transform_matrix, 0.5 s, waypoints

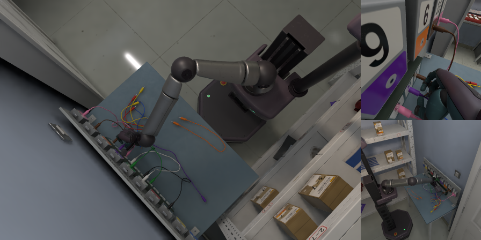R 719 -219 90, 42 16 -89, 8 -99 -14, 5, tips 16 34 106, 18 63 108, 7 45 63, -10 43 56, -22 42 51. Base. Camera 569 37 1497, -10 -11 -99, -73 68 0
matrix: 0.904 0.084 0.418 0.719 0.017 -0.987 0.161 -0.219 0.426 -0.139 -0.894 0.090; gripper: 0.005; thumb: 0.016 0.034 0.106; index: 0.018 0.063 0.108; middle: 0.007 0.045 0.063; ring: -0.010 0.043 0.056; little: -0.022 0.042 0.051
base: 0.000 0.000 0.000

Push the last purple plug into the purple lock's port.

matrix: 0.864 0.321 0.389 0.674 0.240 -0.940 0.244 -0.166 0.444 -0.118 -0.888 0.200; gripper: 0.008; thumb: 0.017 0.031 0.106; index: 0.018 0.063 0.107; middle: 0.007 0.044 0.073; ring: -0.010 0.042 0.064; little: -0.022 0.040 0.058
